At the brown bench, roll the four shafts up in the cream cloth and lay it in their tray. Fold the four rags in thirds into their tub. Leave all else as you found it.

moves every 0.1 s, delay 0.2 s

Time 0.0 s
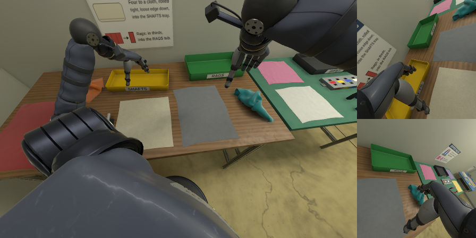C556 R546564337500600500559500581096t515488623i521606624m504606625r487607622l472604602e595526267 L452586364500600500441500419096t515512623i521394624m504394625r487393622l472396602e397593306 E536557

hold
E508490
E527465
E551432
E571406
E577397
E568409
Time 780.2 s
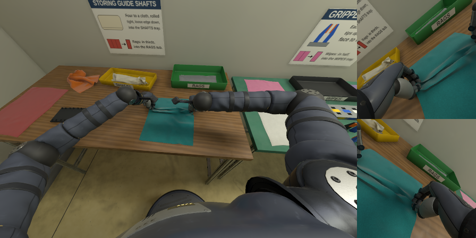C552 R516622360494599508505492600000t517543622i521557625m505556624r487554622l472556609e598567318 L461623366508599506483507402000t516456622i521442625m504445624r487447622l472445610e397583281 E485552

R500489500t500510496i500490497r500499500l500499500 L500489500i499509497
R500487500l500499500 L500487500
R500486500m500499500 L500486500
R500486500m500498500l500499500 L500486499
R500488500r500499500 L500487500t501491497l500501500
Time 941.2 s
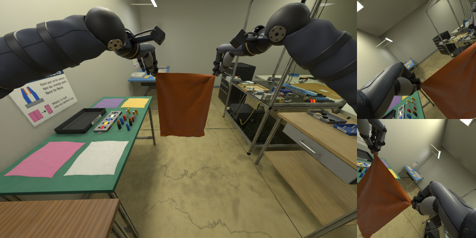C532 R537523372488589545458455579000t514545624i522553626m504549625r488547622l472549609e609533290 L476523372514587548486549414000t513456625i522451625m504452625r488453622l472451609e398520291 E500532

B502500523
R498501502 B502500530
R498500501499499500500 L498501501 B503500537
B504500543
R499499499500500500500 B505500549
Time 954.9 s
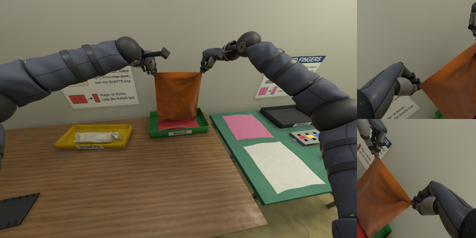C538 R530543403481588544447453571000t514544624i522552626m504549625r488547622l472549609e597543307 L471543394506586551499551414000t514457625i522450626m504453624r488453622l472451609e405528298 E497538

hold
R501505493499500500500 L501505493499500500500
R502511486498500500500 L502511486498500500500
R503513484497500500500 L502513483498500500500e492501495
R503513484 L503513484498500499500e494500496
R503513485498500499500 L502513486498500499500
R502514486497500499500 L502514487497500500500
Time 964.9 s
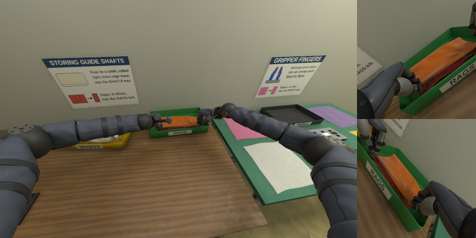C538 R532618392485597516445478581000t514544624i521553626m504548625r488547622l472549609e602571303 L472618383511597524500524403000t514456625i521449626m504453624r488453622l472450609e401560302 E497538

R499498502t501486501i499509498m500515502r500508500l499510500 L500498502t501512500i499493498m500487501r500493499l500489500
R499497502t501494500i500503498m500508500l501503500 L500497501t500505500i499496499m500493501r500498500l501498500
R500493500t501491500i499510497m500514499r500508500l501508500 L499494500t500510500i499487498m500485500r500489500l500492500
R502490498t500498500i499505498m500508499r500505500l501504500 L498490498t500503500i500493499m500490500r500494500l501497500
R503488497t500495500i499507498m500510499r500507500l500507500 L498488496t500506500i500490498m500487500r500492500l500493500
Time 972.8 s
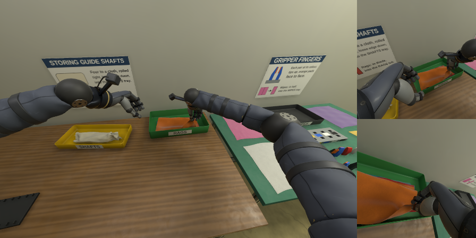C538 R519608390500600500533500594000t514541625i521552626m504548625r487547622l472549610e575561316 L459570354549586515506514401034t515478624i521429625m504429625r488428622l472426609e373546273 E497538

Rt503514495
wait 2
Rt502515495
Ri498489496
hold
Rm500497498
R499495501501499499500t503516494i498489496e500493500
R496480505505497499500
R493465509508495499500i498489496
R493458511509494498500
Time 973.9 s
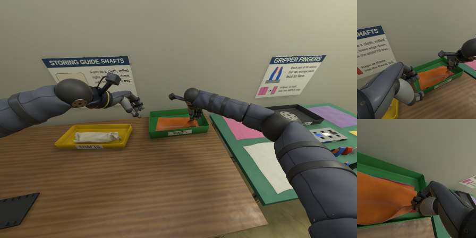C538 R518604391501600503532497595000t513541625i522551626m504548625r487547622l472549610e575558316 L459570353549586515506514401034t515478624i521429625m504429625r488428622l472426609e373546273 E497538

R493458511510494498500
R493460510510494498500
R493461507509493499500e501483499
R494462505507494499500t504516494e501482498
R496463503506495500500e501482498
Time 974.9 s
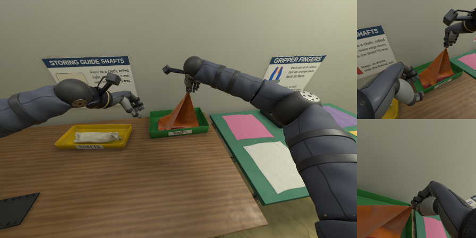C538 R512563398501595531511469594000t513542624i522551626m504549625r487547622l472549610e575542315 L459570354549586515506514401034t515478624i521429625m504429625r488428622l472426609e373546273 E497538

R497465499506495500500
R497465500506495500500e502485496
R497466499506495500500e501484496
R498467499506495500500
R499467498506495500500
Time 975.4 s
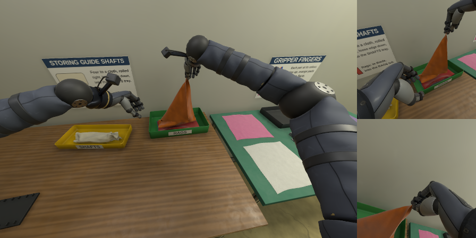C538 R510545398498591541503459591000t513542624i522551626m504549625r487547622l472549610e576535313 L459570354549586515506514401034t515478624i521429625m504429625r488428622l472426609e373547273 E497538

R500467498506496500500
R501468497505496501500
R503469497505496501500
R504470497505496501500
R505470496505496501500e506489494
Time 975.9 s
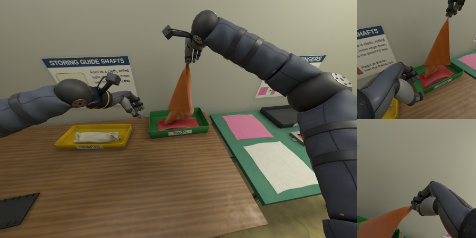C538 R510527397493586550496450586000t513542624i522550626m504549625r487547622l472549610e578530311 L459570354549586515506514401034t515478624i521429625m504429625r488428622l472426609e373546273 E497538

R505470496505496501500e506488494
R505470496505496501500
R504470496506496501500
R504471496506496501500
R504474497505497501500
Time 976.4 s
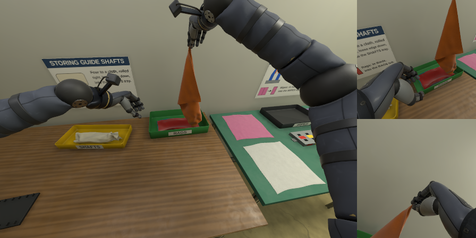C538 R513511396488581557491442581000t513542624i522550626m504549625r487547622l472549610e580525309 L459570354549586515506514401034t515478624i521429625m504429625r488428622l472426609e373547273 E497538

R503484498502498500500
hold
hold
hold
hold
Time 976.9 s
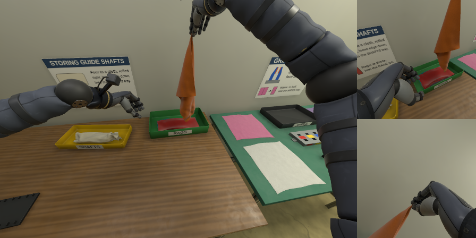C538 R514504395486579560488439578000t513542624i522550626m504549625r487547622l472549610e581523308 L459570354549586515506514401034t515478624i521429625m504429625r488428622l472426609e373547273 E497538

hold
E500498
E500485
E500464
E500450
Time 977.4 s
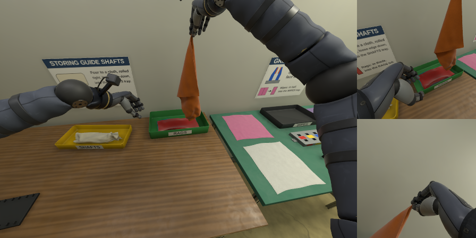C537 R514505395486579560488439578000t513542624i522550626m504549625r487547622l472549610e581524308 L459571353549586515506514401034t515478624i521429625m504429625r488428622l472426609e373547273 E497537

E500456
hold
hold
hold
hold
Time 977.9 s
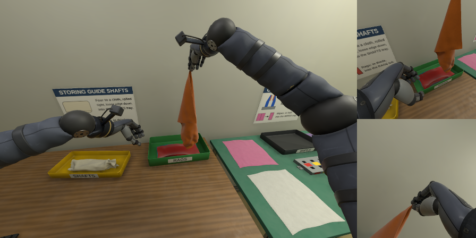C526 R514509394486579560489439578000t513542624i522550626m504549625r487547622l472549610e581528306 L459575352549586515506514401034t515478624i521429625m504429625r488428622l472426609e373551272 E497526

hold
hold
hold
hold
hold
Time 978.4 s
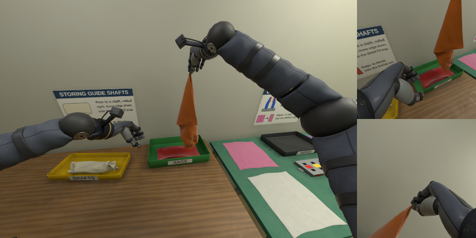C526 R514509394486579560489439578000t513542624i522550626m504549625r487547622l472549610e581528306 L459575352549586515506514401034t515478624i521429625m504429625r488428622l472426609e373551272 E497526

hold
hold
hold
hold
hold
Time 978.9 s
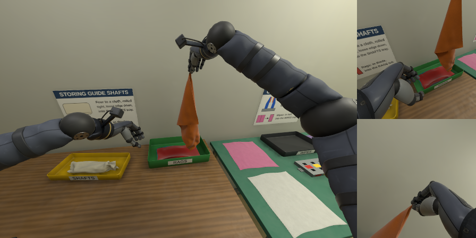C526 R514509394486579560489439578000t513542624i522550626m504549625r487547622l472549610e581528306 L459575352549586515506514401034t515478624i521429625m504429625r488428622l472426609e373551272 E497526

hold
hold
hold
hold
hold
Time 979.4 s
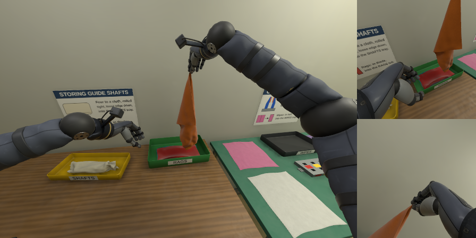C526 R514509394486579560489439578000t513542624i522550626m504549625r487547622l472549610e581528306 L459575352549586515506514401034t515478624i521429625m504429625r488428622l472426609e373551272 E497526

hold
hold
hold
hold
hold
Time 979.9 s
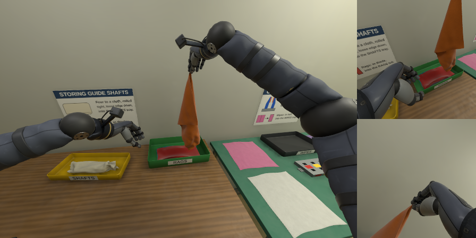C526 R514509394486579560489439578000t513542624i522550626m504549625r487547622l472549610e581528306 L459575352549586515506514401034t515478624i521429625m504429625r488428622l472426609e373551272 E497526

hold
hold
hold
hold
hold
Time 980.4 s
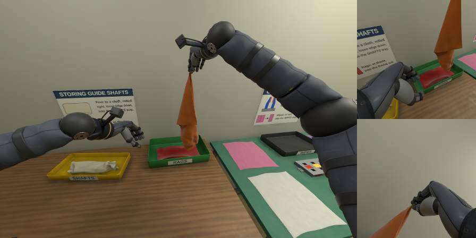C526 R514509394486579560489439578000t513542624i522550626m504549625r487547622l472549610e581528306 L459575352549586515506514401034t515478624i521429625m504429625r488428622l472426609e373551272 E497526

hold
hold
hold
hold
hold
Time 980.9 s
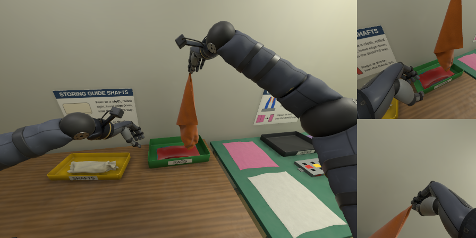C526 R514509394486579560489439578000t513542624i522550626m504549625r487547622l472549610e581528306 L459575352549586515506514401034t515478624i521429625m504429625r488428622l472426609e373551272 E497526

hold
hold
hold
hold
hold
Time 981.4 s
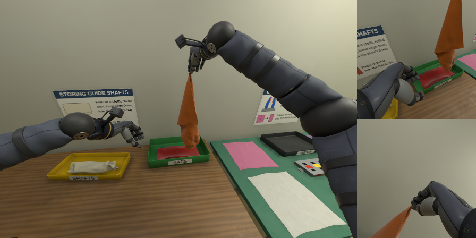C526 R514509394486579560489439578000t513542624i522550626m504549625r487547622l472549610e581528306 L459575352549586515506514401034t515478624i521429625m504429625r488428622l472426609e373551272 E497526

hold
hold
hold
hold
hold
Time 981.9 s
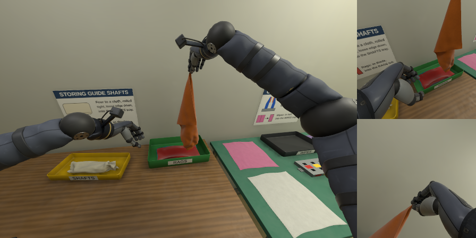C526 R514509394486579560489439578000t513542624i522550626m504549625r487547622l472549610e581528306 L459575352549586515506514401034t515478624i521429625m504429625r488428622l472426609e373551272 E497526

hold
hold
hold
hold
hold
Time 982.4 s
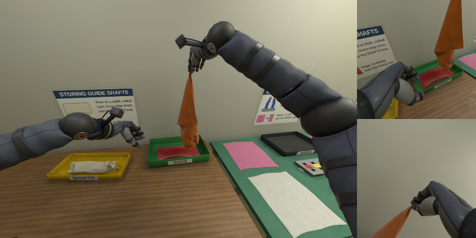C526 R514509394486579560489439578000t513542624i522550626m504549625r487547622l472549610e581528306 L459575352549586515506514401034t515478624i521429625m504429625r488428622l472426609e373551272 E497526

hold
hold
hold
hold
hold
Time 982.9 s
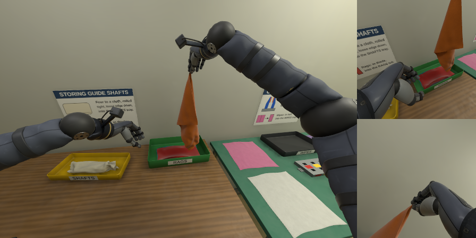C526 R514509394486579560489439578000t513542624i522550626m504549625r487547622l472549610e581528306 L459575352549586515506514401034t515478624i521429625m504429625r488428622l472426609e373551272 E497526

hold
hold
hold
hold
hold
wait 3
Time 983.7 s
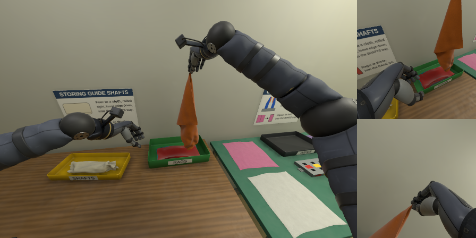C526 R514509394486579560489439578000t513542624i522550626m504549625r487547622l472549610e581528306 L459575352549586515506514401034t515478624i521429625m504429625r488428622l472426609e373551272 E497526

hold
hold
hold
R500500499501505500500 L505499500501496497500
R501500499501510500500 L511498501502493494500
R500500498500512500500 L514497501502491492500
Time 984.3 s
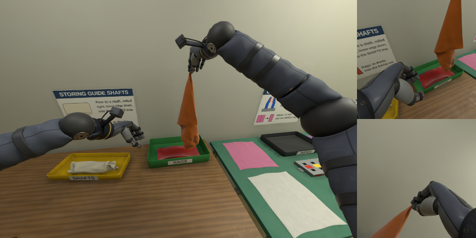C526 R514509394487579560489439578000t513542624i522550626m504549625r487547622l472549610e581528306 L459575352549586515506514401034t515478624i521429625m504429625r488428622l472426609e373551273 E497526

R500500499500512500500 L513496500502490492500e505498507
R501501499501512500500e489491499 L513496500502490492500
R501501499501512500500 L513496501502491492500
R501500498500512500500 L514497501502491493500
R500501499500511499500 L513497501502491493500
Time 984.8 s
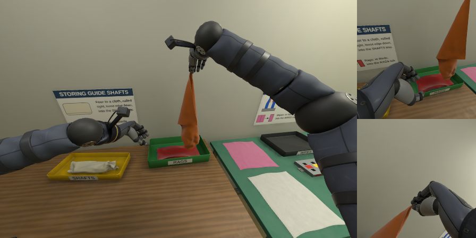C526 R515509393500578563506437578000t513542624i522550626m504549625r487547622l472549610e575524306 L466573353557577528525515405034t515478624i521429625m504429625r488428622l472426609e376551277 E497526

R501501499500511499500 L513498501502491492500
R501500499500512500500 L513497500502491492500
R501499499501512500500 L514497500502490492500
R500500499501512500500 L514497500502490493500
R501501499500511500500 L514498500503491494500
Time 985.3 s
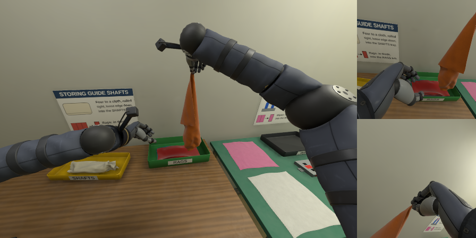C526 R516509393512578562521437575000t513542624i522550626m504549625r487547622l472549610e569522306 L473571354562568539541514410034t515478624i521429625m504429625r488428622l472426609e380553282 E497526

R501501499500510500500 L514498501504492495500
R501500499500510499500 L514498500504492496500
R500500499500510499500 L514498499504491496500e519498517
R500500499500511500500 L514498499505491496500
R501500499501511500500 L514498500505492496500
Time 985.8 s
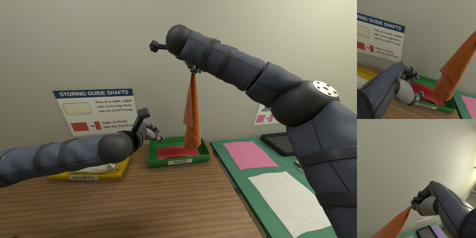C526 R517510392526577558537437568000t513542624i522550626m504549625r487547622l472549610e558519306 L481569355561558554558514420034t515478624i521429625m504429625r488428622l472426609e390555293 E497526

R501500500501510499500 L514499500504492496500
R501501500500510499500 L514499500504491496500
R501501499500510500500 L514499500504491496500
R501500499501510500500 L514498500505492496500
R500500499501510500500 L514498500505492496500
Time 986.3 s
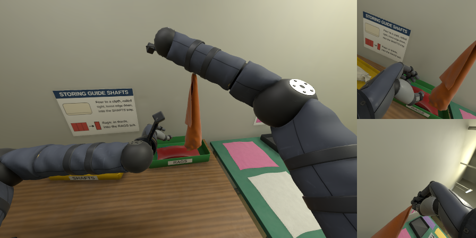C526 R518510392536577552549436560000t513542624i522550626m504549625r487547622l472549610e547519306 L488568355555549568572515432034t515478624i521429625m504429625r488428622l472426609e402556301 E497526

R500500499500510499500 L515498500504491496500e527499513
R500500500500510499500e472501494 L514499500504491496500e529500512
R501500500500509500500 L513498500504492497500
R501499499501506500500 L509499500503495498500
hold
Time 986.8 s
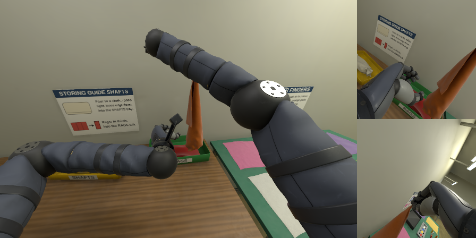C526 R518510391546576545559436549000t514544624i521548625m504549625r487547622l472549610e534520303 L495567356547539579582514445034t515478624i521429625m504429625r488428622l472426609e417557308 E497526

Rl500499499
Rt502501500i499501500m500501500r500504500l500502500
Rl500504500
R500500500t503503499m500500499
Rt503507498i500498499m500498499 L500499499
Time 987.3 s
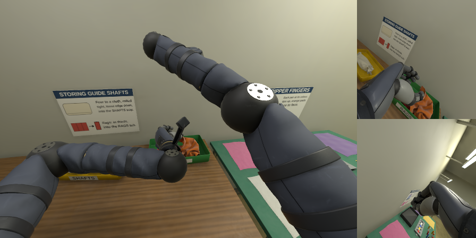C526 R519510391547576544560435547000t513543624i521549625m504550625r487548622l472550609e532520303 L497567356545537582584514448034t515478624i521429625m504429625r488428622l472426609e418558308 E497526

Rt503509497i500497499
Rt503510497m501497499
Rt503507498i500498499m501498499
hold
Rt503506498m500498499
Rt503505499i499499500
hold
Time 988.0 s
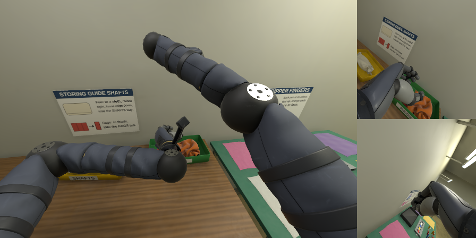C526 R519510391547576544560435547000t513543624i521548625m504551625r487551622l472553609e532521303 L496567356545537582584514448034t515478624i521429625m504429625r488428622l472426609e418558308 E497526

hold
Rt503508497i500497498
Rt503507498i500497499
hold
Rt503506498i500498499
Rt503507498
Rt503506498
Rt503504499i499500500m500499500
hold
